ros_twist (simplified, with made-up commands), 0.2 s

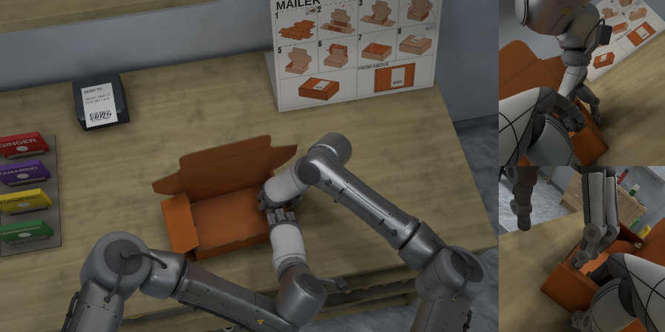R 597 -228 18, 1 0 -100, -12 99 0, 4, tips 17 42 132, 25 62 134, 7 62 133, -11 62 129. L 500 -221 77, 26 -2 -97, -97 2 -26, 73, tips 11 -7 134, 25 -97 134, 6 -95 135, -11 -95 132. Base. Camera 162 -68 1298, 40 -8 -91, -20 -98 0

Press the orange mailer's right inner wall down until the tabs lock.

right_twist: {linear: {x: 0.000, y: 0.000, z: 0.000}, angular: {x: 0.00, y: 0.00, z: 0.00}}
right_gripper: {position: 0.000}
right_thumb: {thumb_x: 0.000, thumb_y: 0.000, thumb_z: 0.000}
right_index: {index_x: 0.000, index_y: 0.000, index_z: 0.000}
right_middle: {middle_x: 0.000, middle_y: 0.000, middle_z: 0.000}
right_ring: {ring_x: 0.000, ring_y: 0.000, ring_z: 0.000}
left_twist: {linear: {x: 0.001, y: 0.002, z: -0.021}, angular: {x: 0.00, y: 0.00, z: 0.00}}
left_gripper: {position: 0.071}
left_thumb: {thumb_x: 0.000, thumb_y: 0.000, thumb_z: 0.000}
left_index: {index_x: -0.004, index_y: 0.005, index_z: 0.002}
left_middle: {middle_x: 0.000, middle_y: 0.000, middle_z: 0.000}
left_ring: {ring_x: 0.000, ring_y: 0.000, ring_z: 0.000}
cmd_vel: {linear: {x: 0.000, y: 0.000}, angular: {z: 0.00}}
